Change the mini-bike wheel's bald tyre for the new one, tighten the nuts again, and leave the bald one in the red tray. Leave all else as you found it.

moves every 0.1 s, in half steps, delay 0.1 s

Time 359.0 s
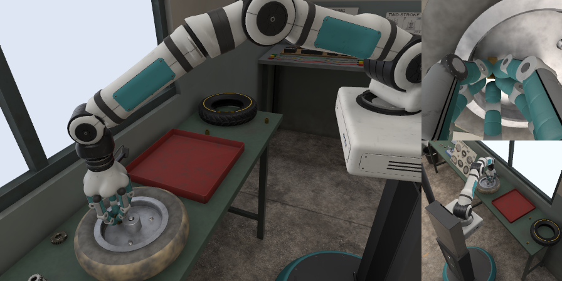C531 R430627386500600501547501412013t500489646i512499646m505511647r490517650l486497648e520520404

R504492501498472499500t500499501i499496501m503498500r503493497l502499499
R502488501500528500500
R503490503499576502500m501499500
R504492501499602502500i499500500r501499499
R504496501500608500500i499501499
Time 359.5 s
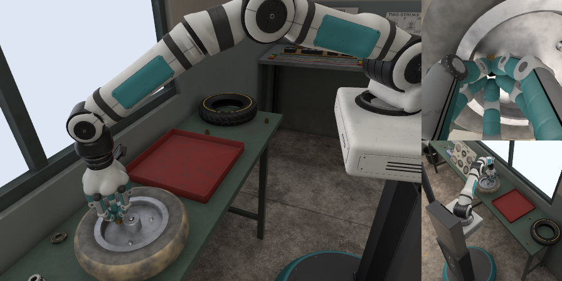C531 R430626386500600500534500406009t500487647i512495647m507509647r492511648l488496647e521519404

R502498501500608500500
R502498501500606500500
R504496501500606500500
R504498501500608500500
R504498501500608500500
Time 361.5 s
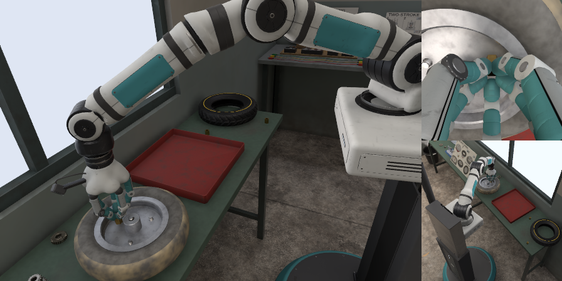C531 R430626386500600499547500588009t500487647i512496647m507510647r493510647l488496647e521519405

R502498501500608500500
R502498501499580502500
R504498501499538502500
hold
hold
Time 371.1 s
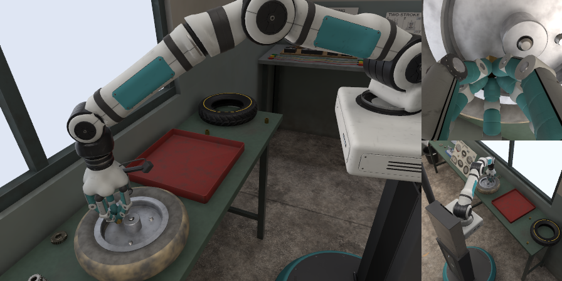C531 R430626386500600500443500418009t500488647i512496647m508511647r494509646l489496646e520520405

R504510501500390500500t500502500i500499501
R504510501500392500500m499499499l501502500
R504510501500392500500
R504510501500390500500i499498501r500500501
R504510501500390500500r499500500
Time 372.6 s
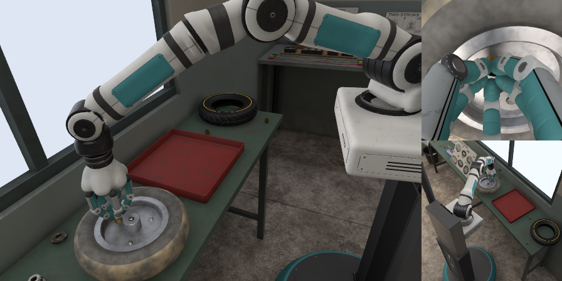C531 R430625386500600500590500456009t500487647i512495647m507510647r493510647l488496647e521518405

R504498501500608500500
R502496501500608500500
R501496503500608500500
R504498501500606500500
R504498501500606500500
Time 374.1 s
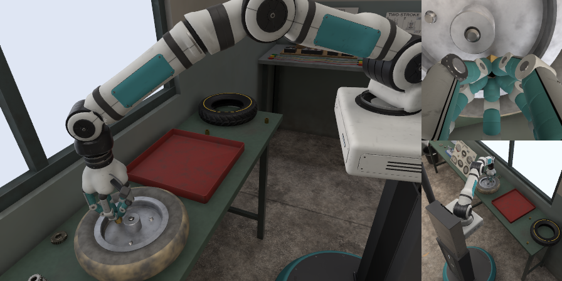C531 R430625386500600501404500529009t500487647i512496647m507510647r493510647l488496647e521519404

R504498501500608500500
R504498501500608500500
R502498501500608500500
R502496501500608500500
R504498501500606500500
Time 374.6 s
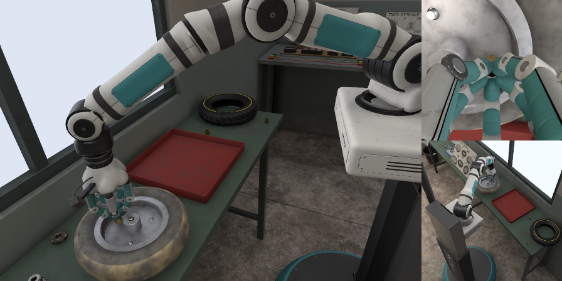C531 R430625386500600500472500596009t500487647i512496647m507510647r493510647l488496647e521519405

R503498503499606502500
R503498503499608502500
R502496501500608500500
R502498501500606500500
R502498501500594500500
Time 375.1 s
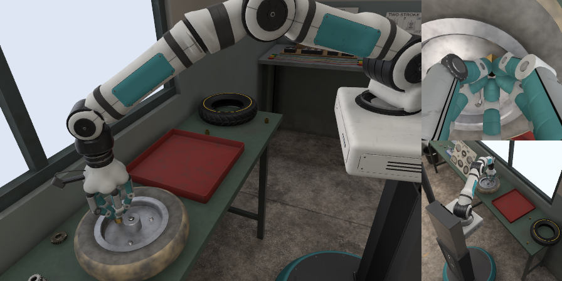C531 R430625386500600500565500576009t500487647i512496647m507510647r493510647l488496647e521518405

R504498501500556500500
hold
hold
R502506501
R502514501502492501500
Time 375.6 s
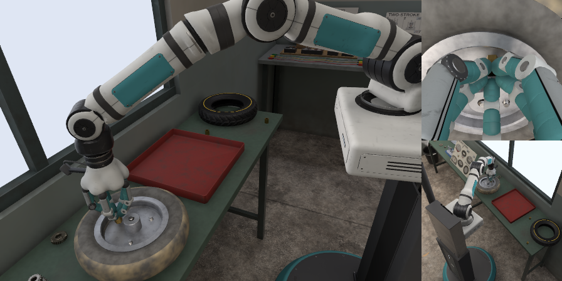C531 R430625386500600500591500540009t500487647i512496647m507510647r493510647l488496647e521518405

R504512501502456501500
R504508501500416500500
R502508501498396499500i499500500m501500500
R502508501498390499500t500501499
R504506501500390500500l501501499
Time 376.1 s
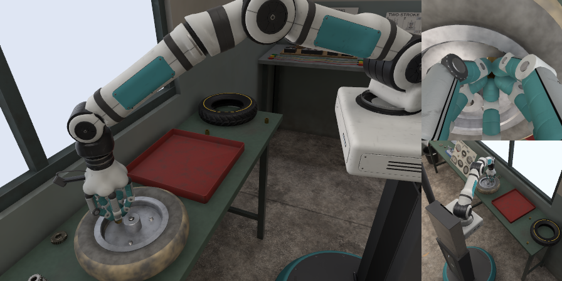C531 R430626386500600500561500580009t500487647i512496646m506510646r492510647l488496647e520519404

R504506501500390500500m503499500
R504506501500392500500i499500500m503499501
R504506501498392499500t500502500r502499499l502501500
R504506501498390499500
R504506501500390500500m503499501
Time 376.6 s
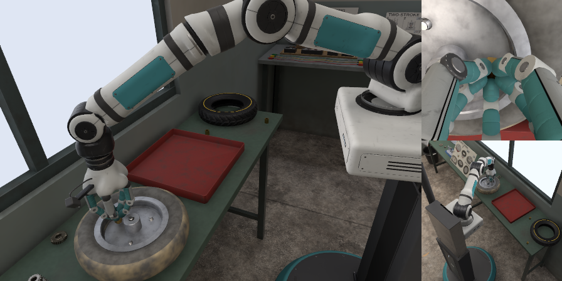C531 R430626386500600500466500594009t500487647i512496647m506510646r492510647l488496647e521519405

R504508501500392500500r503499499l502501499
R502508501501392498500
R502508501501390498500m503499501
R504508501500390500500t500502499i498500500
R504508501500390500500r503499499
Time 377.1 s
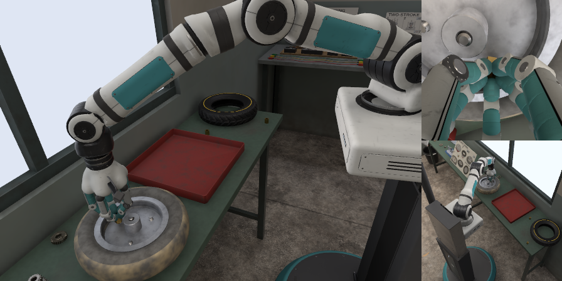C531 R430626386500600500403500523009t500488647i512496647m508510647r492510647l488496647e520520404

R504508501500392500500t500502498r503499498l502502498
R504508501500392500500
R504508501500390500500m499499499
R504508501500390500500l502502499
R504508501500390500500m498500499r501500500
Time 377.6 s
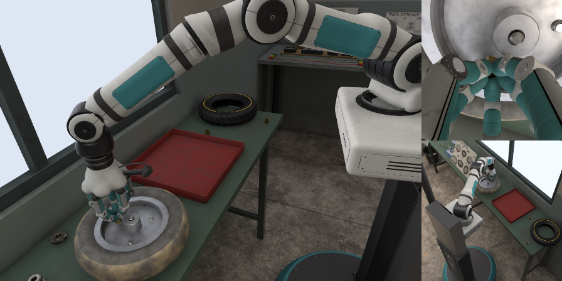C531 R430626386500600500428500431008t500488646i512497647m509510648r494509646l489496646e520519404

R503508503500392500500i498499499r500499500
R503508503500392500500t500501500r500499500
R504508501500390500500t500500501l501502500
R504508501500390500500r499500500
R504508501500392500500
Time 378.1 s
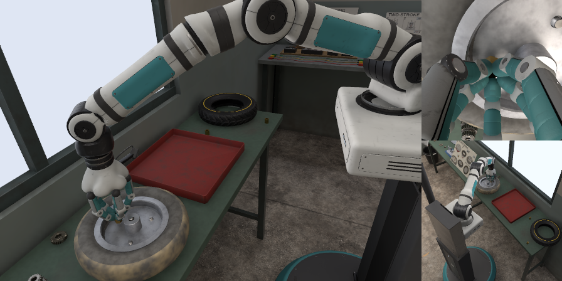C531 R430626386500600500519500402008t500488646i512497647m508511647r494510646l489496646e520519405

R504508501500392500500r499500501
R504510501500390500500i497498499m499498499
R504510501500390500500r499499501
R504510501500392500500
R504502501500418500500m498497499l501501500
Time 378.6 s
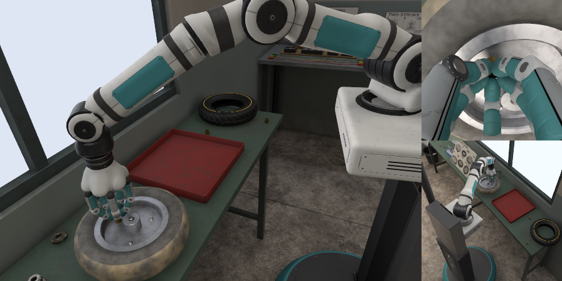C531 R430626386500600500592500462009t500488647i512497646m508511647r494510646l489497646e520520405

R504492501500460500500l501501500
R504488501500516500500i498499500m498497499r499500501l501500500
R504490501500568500500i499500500m499498499l500500499
R504494501500598500500i500501500m500500499r500500499
R504496501500608500500
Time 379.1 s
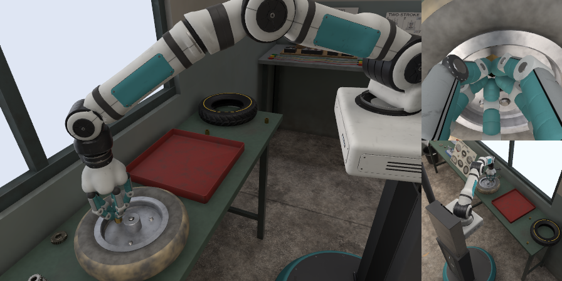C531 R430625386500600500597500475009t500488647i511496647m507509647r492510648l488496647e521518405

R504498501500608500500l501500500
R502498501500608500500
R502498501502608501500r501499500
R501498503502606501500
R504498501500606500500
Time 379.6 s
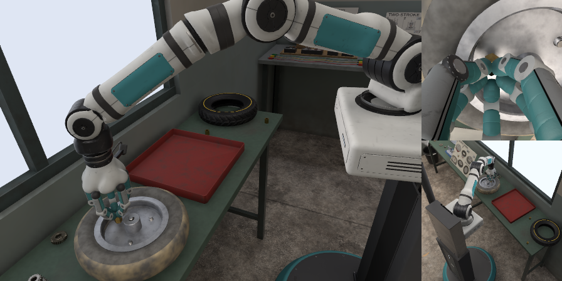C531 R430625386500600500531500405009t500488647i512496647m507510646r492511647l488496647e521518405

R504498501500608500500
R504498501500608500500
R502498501500606500500m500499500
R502496501499606502500
R502496501500608500500
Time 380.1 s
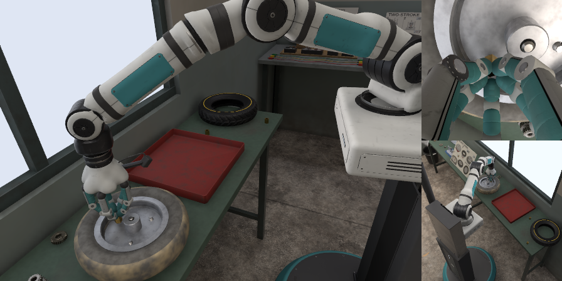C531 R430625386501600500438500422009t500488647i512496647m507510646r493510647l488496647e521518405

R504498501500608500500
R503500503500608500500
R503498503500608500500
R502496501500608500500
R502496501500606500500
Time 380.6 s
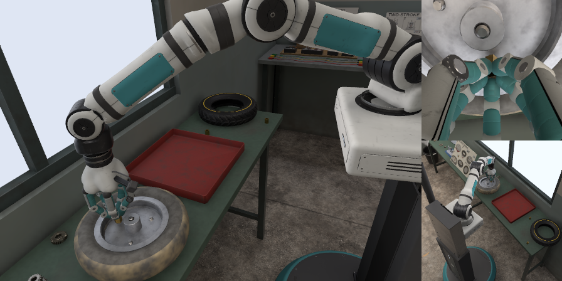C531 R430625386500600500400500510009t500488647i512496647m508510647r493510647l488496647e521518405

R504498501500606500500
R504498501500608500500
R502498501502608501500
R502496501502606501500
R504498501499606502500
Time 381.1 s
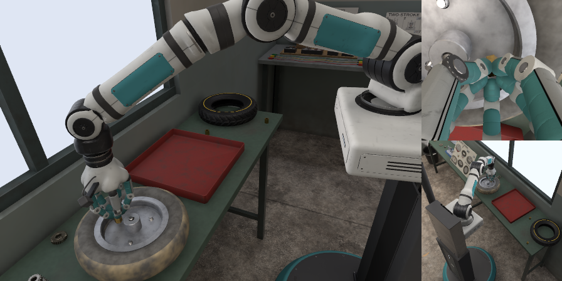C531 R430625386500600500454500589009t500488647i512496647m508510647r493510647l488496647e521518405

R504498501499608502500
R503498503500608500500
R502498501500608500500
R502498501500608500500
R504496501500606500500
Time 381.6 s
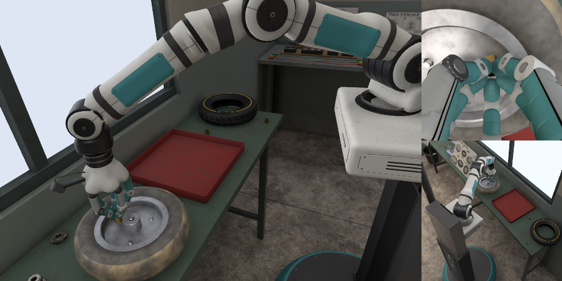C531 R430625386500600500549500587009t500488647i512496647m508510647r493510647l488496647e521518405

R504496501500594500500
R502496501500554500500
R502498501502518501500
hold
hold
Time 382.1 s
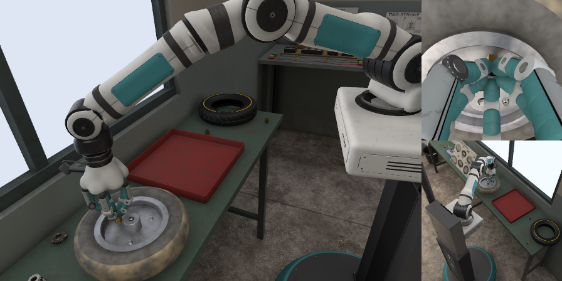C531 R430625386500600500591500541009t500488647i512496647m508510647r493510647l488496647e521518405

R504506501
R504516501497492501500
R504512501498456499500
R504508501500416500500m500499500
R502508501500396500500i500499500
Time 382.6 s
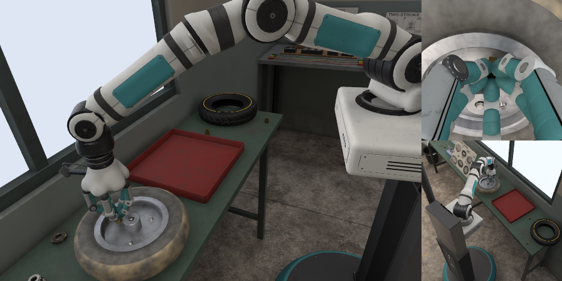C531 R430626386500600500585500552009t500488647i511497646m507510647r492510647l488496647e521519405

R504508501500392500500t500500499
R504508501498390499500
R504508501498390499500
R504508501500392500500i500498501m501498500r502499499l501501499
R504508500500392500500
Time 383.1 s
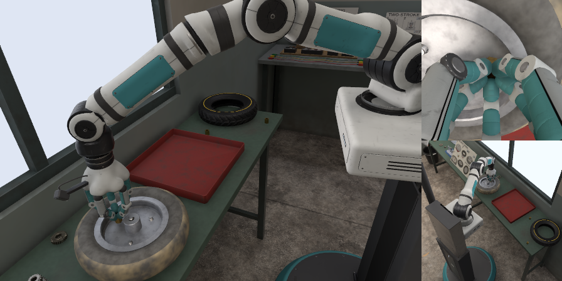C531 R430626386500600500505500600009t500487647i511497646m506510646r492510647l488496647e521519405

R504508500501390498500t500501500
R504508501501390498500l502501499
R504508501501392498500
R504508501498392499500i501499502r503499499
R504508501498390499500m502499500
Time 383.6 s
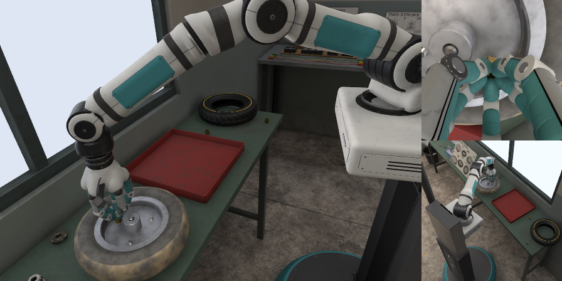C531 R430626386500600500419500559009t500487647i511496646m507510647r492510647l488496647e521519404

R506508502500390500500m501499500
R506508502503392499500i502498501m500499500
R506510502501392498500m499500500r502500499l502502499
R504510501500392500500
R506510502500390500500
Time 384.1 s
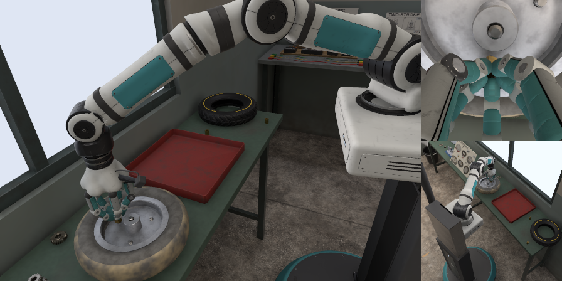C531 R430626386500600500407500464009t500487647i511497647m508510647r493509646l488496647e520519404

R506508502500390500500
R504508501501392498500t500502499r499500500l502503498
R503510503500392500500l502503499
R504508501500390500500
R504508501500390500500
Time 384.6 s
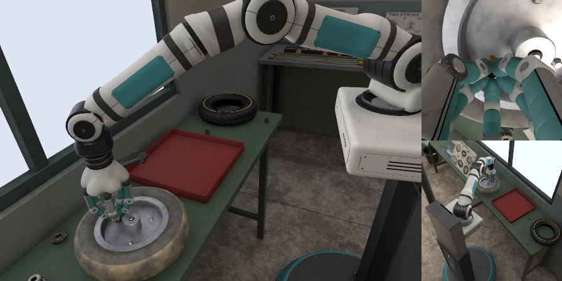C531 R430626386500600500479500402009t500488647i512497646m508511647r493510646l489496646e520519405

R504508501500392500500t500501500r500499500
R504508501500392500500t500501500m499498499l501502500
R504508501500390500500t500499500
R504508501500390500500t500499500m499497498l500501500
R504508501500392500500t500500499i500498501
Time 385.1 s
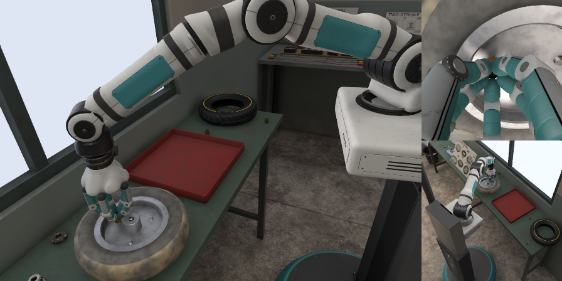C531 R430626386500600500571500429010t500488647i512496647m508511648r493511647l490497646e521519404

R504508501500392500500t500501500i499498500
R504502501500418500500m498497498l499501500
R504492501500462500500
R504488501500490500500r500498500l499501501
Ri499501500m499499500r501499500
